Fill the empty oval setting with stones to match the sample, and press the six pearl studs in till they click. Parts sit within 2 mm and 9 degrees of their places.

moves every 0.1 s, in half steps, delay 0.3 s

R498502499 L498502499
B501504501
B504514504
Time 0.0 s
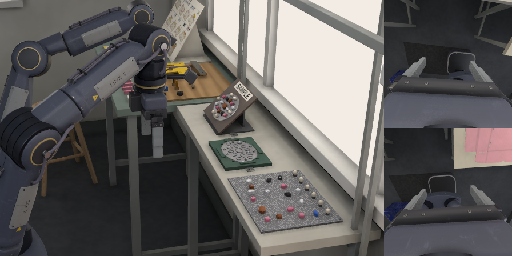C524 R476645543500600500527500404110e423620496 L463655644500600500527500404110e391623628

B509528509
B513542513
B516552516
B517558518
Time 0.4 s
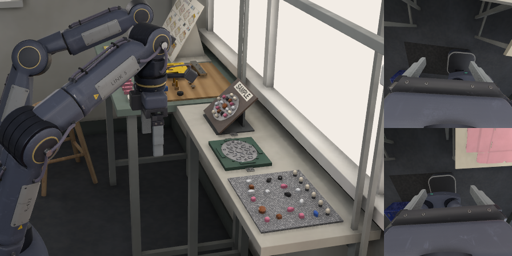C524 R476645547500600500528500404110e423620499 L462655648500600500528500404110e391623630

B517559519
B517556517
B516550516
B513541513
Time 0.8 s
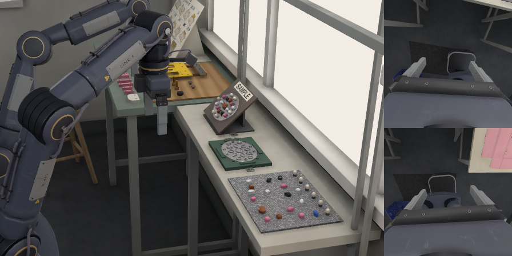C524 R476645577500600500533500406110e425620523 L457655677500600500533500406110e387623653

B508528509
B504514504
hold
hold
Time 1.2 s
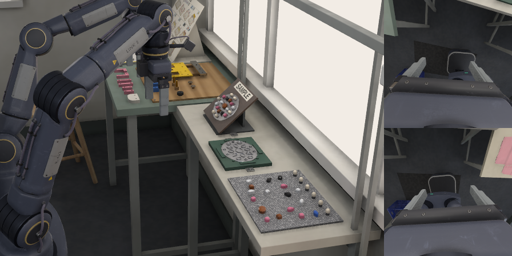C524 R475645602500600500537500407110e427620548 L452655701500600500537500407110e382623676

hold
hold
R511516493500502500460 L495502509
R524532487500506500460 L491500518
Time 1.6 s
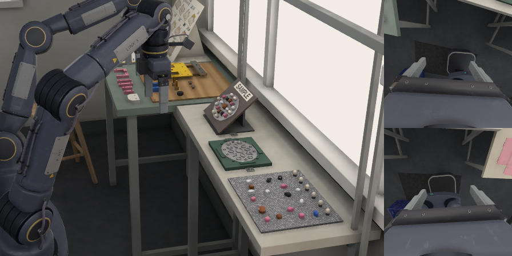C524 R475645604500600500537500407110e426620552 L451655703500600500537500407110e381623679

R539548482500508500460 L490500531
R551560478500508500500 L488502539
R561572474500508500460 L487502544
R564578472500508500460 L483502546
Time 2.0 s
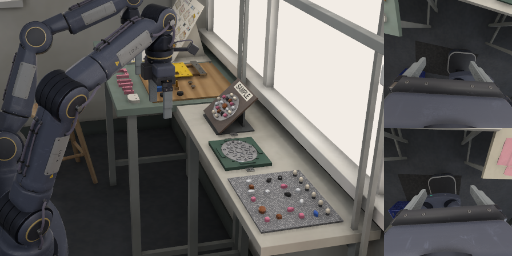C524 R480651602500600500534500406102e428620551 L450655707500600500537500407110e382624680

R559572473501508498460 L484500544
R555564475501510498500 L484500544
R541548483499508497500 L488502535
R530536486498506499500 L492502525
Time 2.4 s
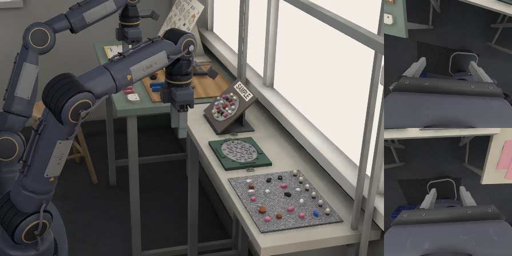C524 R493666597499600500528500404044e432622550 L447655716500600500537500407110e383625683

R514520492 L494502513
hold
hold
hold
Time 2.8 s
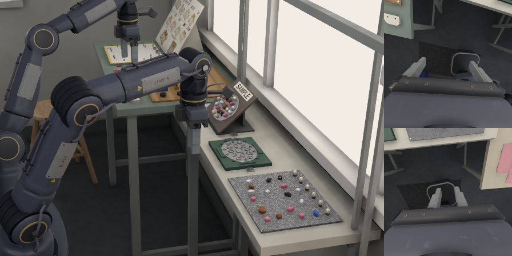C524 R500673594500600499524500403033e435623550 L446655722500600500537500407110e384627685

hold
hold
L497500498
R497502498
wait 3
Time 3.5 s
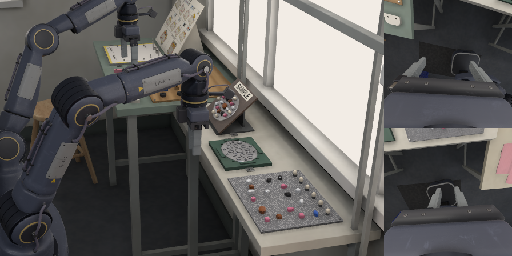C524 R500673594500600499524500403033e435624550 L445655722500600500537500407110e384627685

B503500500
B511500500
B524499500
B536499500
B547499500
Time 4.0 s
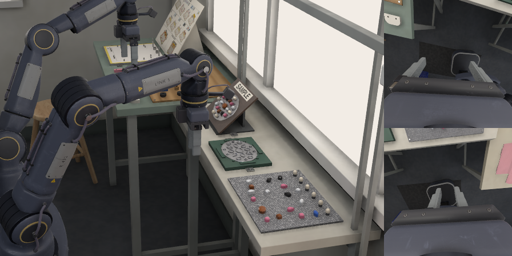C524 R500673594500600500524500403033e435624550 L446655722500600500537500407110e384627685

B556498500
B562498501
B565498501
B567498500
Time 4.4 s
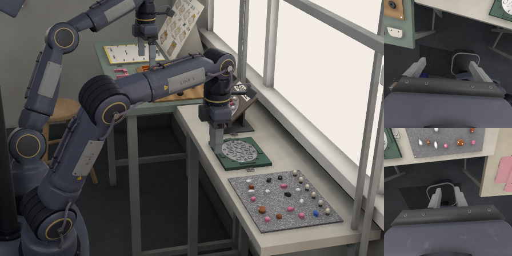C524 R520674601500600500524500403033e454623557 L466655729500600500537500407110e402626692

R495500497 B565498500
B561499501
B555499501
B547498500
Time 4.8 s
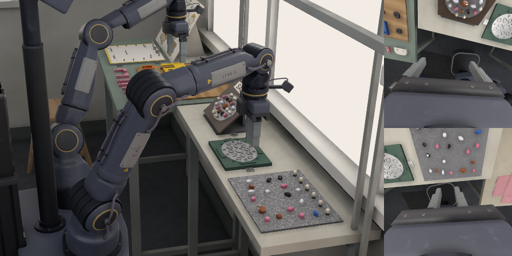C524 R545674610500600500524500403033e478623565 L490655739500600500537500407110e426626700

B535498500
B524499500
L495502497 B511500500
hold
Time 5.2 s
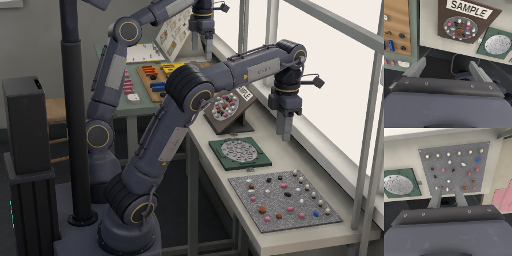C524 R563674617500600499524500403033e497623572 L509655746500600500537500407110e444625707

hold
hold
hold
hold
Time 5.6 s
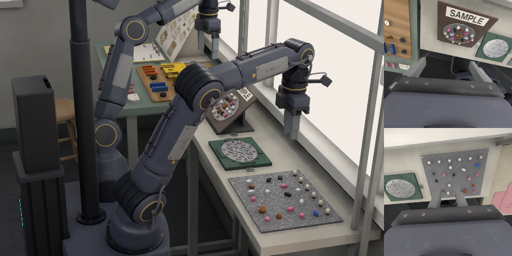C524 R565673618500600500524500403033e499623573 L511655747500600500537500407110e447625708

hold
R502540489
R507572481
R506558483
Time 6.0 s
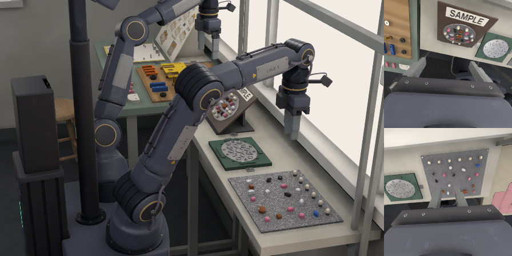C524 R566674618500600499524500403033e500623573 L511655747500600500537500407110e447626708

R500520493
hold
hold
R493508493500488500500
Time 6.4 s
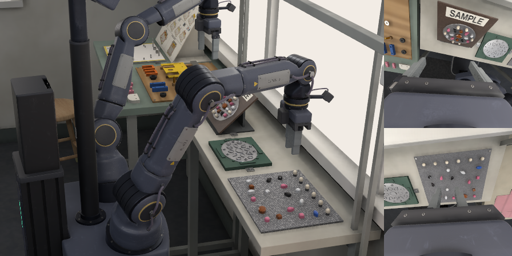C524 R567684616500600499524500403033e500623572 L511655747500600500537500407110e447626708

R486516484500476500500
R478524475502468501500
R472530469502464501500
R468536464501462498500
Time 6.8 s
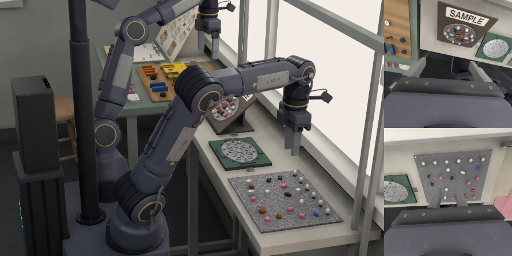C524 R566685614500600499532499405033e499623570 L511655747500600500537500407110e447626708

R467538463501462498500
R467538463500460500500
R467538463500460500500
R467540463500460500500
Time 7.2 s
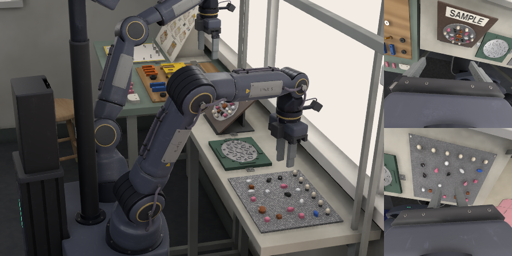C524 R561691609500600500553500415033e495622565 L511655747500600500537500407110e447626708

R468538461500462500500
R468540461500462500500
R467538463500462500500
R470536465500462500500
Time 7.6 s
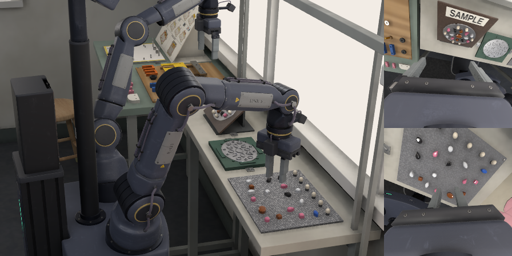C524 R554699601500600500575500434033e489620560 L511655747500600500537500407110e447626708

R472532469500462500500
R478526475500468500500
R483518482500476500500
R491508492500486500500
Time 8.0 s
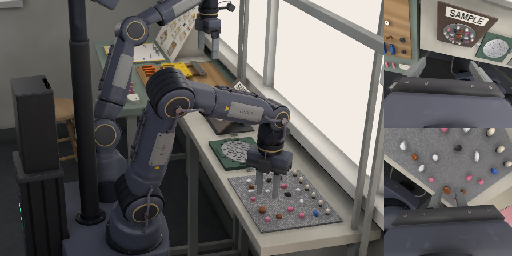C524 R548708593500600501592500461033e483620555 L511655747500600500537500407110e447626708

R495504497
hold
hold
R500512500500494500500
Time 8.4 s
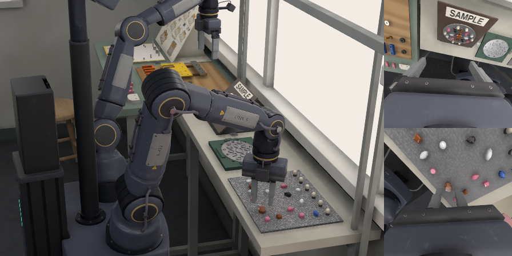C524 R546710591500600501596500472033e481620554 L511655747500600500537500407110e447626708

R500524500500488500500
R498528499500490500500
R498522499
R498512499
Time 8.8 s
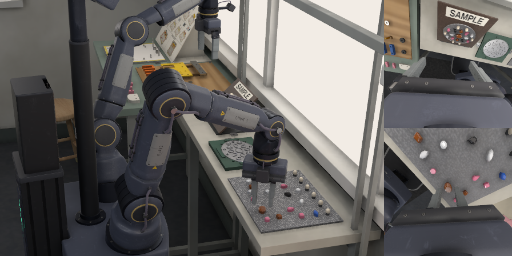C524 R546712591500600500597500475033e482620555 L511655747500600500537500407110e447626708

hold
hold
R497500501500500500467
hold
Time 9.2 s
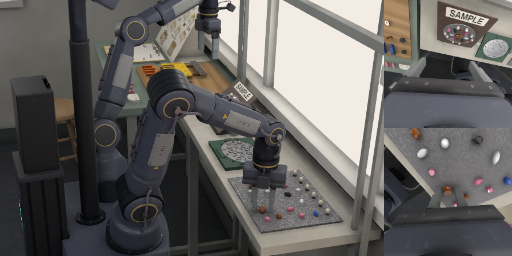C524 R546715591500600500598500478033e484620555 L511655747500600500537500407110e447626708

hold
hold
hold
hold
hold
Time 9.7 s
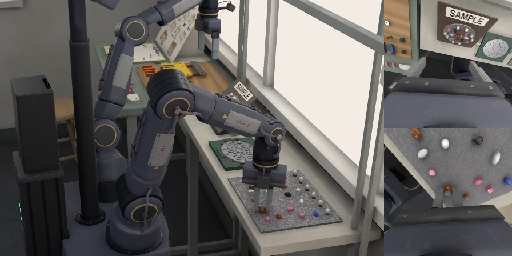C524 R546715591500600500598501478019e484620555 L511655747500600500537500407110e447626708

hold
R498478499
R499456502
R496452518498498499500
R494464541500494500500
R490476566500492500500
R488484584500492500500
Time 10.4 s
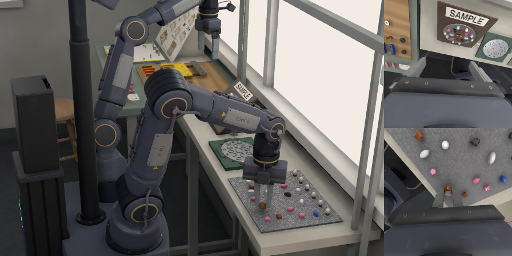C524 R546709591500600500598500478019e481620555 L511655747500600500537500407110e447626708

R486492599500490500500
R486498606500490500500
R485502608500490500500
R485502608503492499500
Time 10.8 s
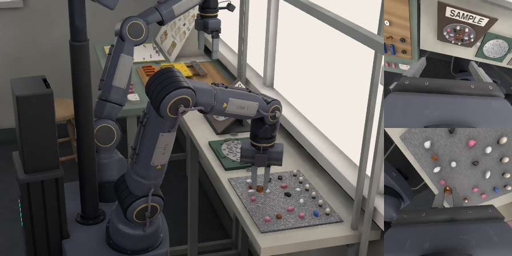C524 R544705604500600500599500483019e485620557 L511655747500600500537500407110e447626708

R487500609503492499500
R485500608502490501500
R485502608500490500500
R485502608501490498500
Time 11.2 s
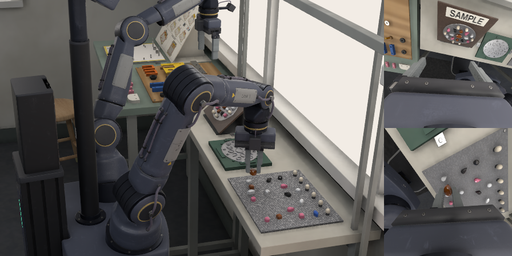C524 R542704627500600499599500490019e495621567 L511655747500600500537500407110e447626708

R487502609501490498500
R487502609503490499500
R487506600502492501500
R486512590500492500500
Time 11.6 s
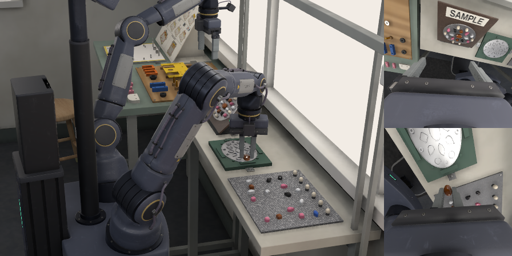C524 R539704649500600499600500497019e503624582 L511655747500600500537500407110e447626708

R490520566501492498500
R491526549501494498500
R497528524
R497526508
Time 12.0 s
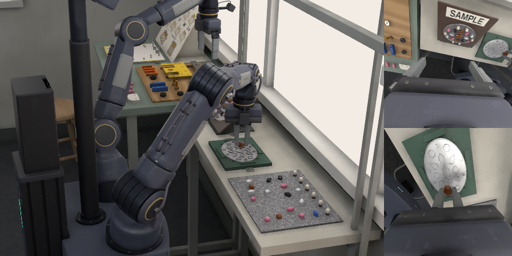C524 R537705671499600499600501503019e508630599 L511655747500600500537500407110e447625708

R499516497
hold
hold
R498500496502498501500
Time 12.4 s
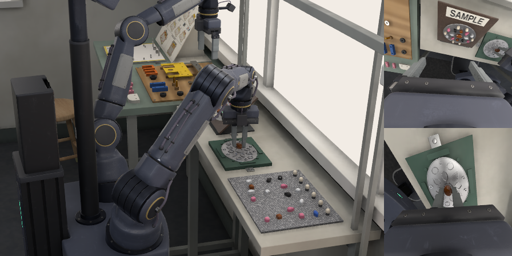C524 R536711678500600499600500506019e509633605 L511655747500600500537500407110e447625708

hold
hold
R498500499
hold
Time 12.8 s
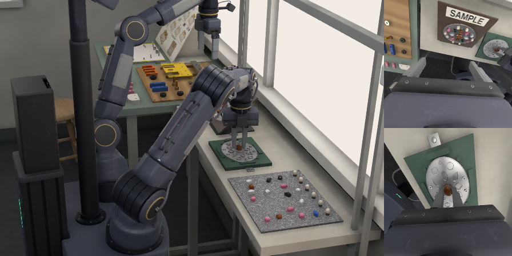C524 R536712678500600500600500506019e509633605 L511655747500600500537500407110e447625708

R498502499
R501506498
R501510498500502500500
R499512497
R498508496
R499504497
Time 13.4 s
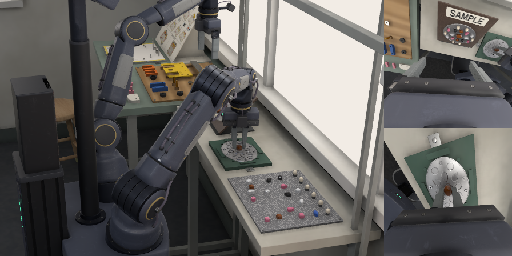C524 R536712678500600500600500507019e510634605 L511655747500600500537500407110e447626708

R499502497
hold
hold
R499502497501500498510
R499502497501500498504
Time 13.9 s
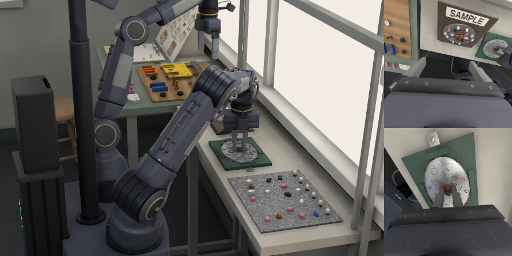C524 R536713678499600500600501506019e510634605 L511655747500600500537500407110e447625708

hold
hold
R497488498
R497468498
R497458493500506500494
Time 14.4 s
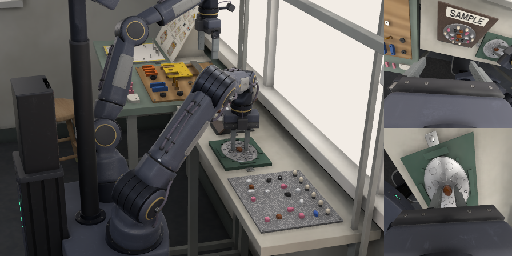C524 R536714678500600500600500506029e510634605 L511655747500600500537500407110e447626708

R499462483500516500500
R500474469500526500500
R500484458500534500500
R501492449500538500500
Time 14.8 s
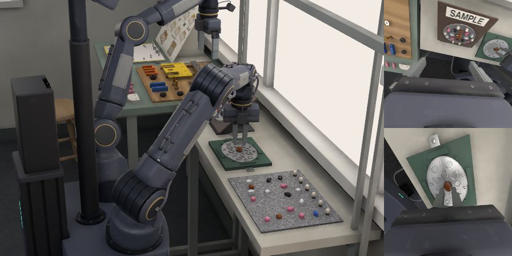C524 R536706677500600500600500501017e508632603 L511655747500600500537500407110e447626708

R504500441500538500500
R502502440500538500500
R502502440499538502500
R502502440499538502500
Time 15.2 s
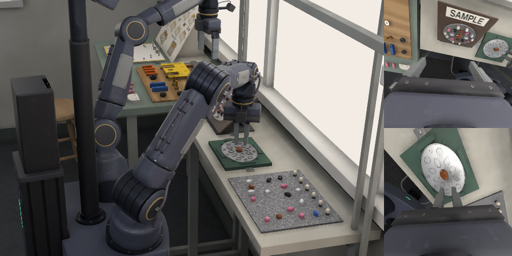C524 R537704667500600501597500475017e505627595 L511655747500600500537500407110e447626708

R503504438500538500500
R501504442500538500500
R502504440500538500500
R502504440500538500500
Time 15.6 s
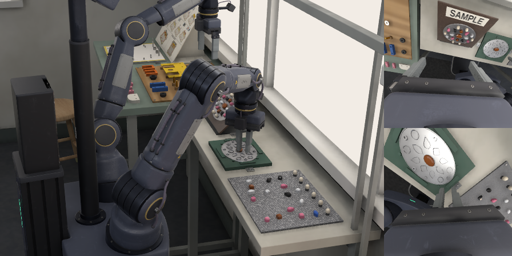C524 R538705655500600501586500449017e501624587 L511655747500600500537500407110e447626708

R502504440498538499500
R502502440498538499500
R502502440500538500500
R502502440500538500500
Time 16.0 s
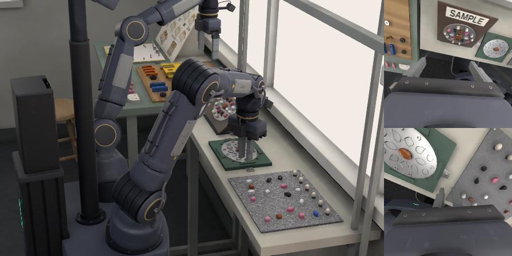C524 R538705642500600500569500428017e497621579 L511655747500600500537500407110e447626708

R502504440500538500500
R502504440500538500500
R502502440500538500500
R501504444500538500500
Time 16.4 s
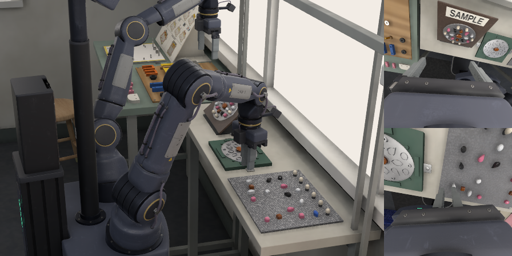C524 R539706630500600500547500412017e492620571 L511655747500600500537500407110e447626708

R500510446499538502500
R500518455499536502500
R499522467500528500500
R500518481498518499500
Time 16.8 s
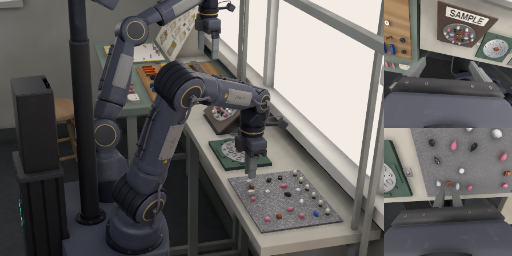C524 R540706620500600501523500403017e488619566 L511655747500600500537500407110e447626708

R499508490498508499500
hold
hold
hold
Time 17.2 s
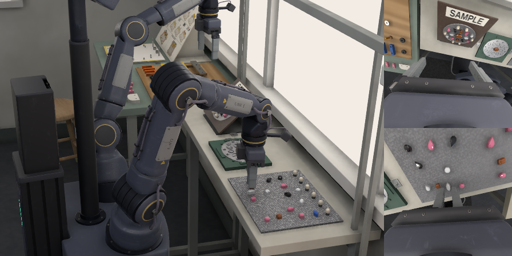C524 R540710614500600500506500400017e487619564 L511655747500600500537500407110e447626708

R497514501
R496526500500502500500
R497530498
R497522498
R497512498
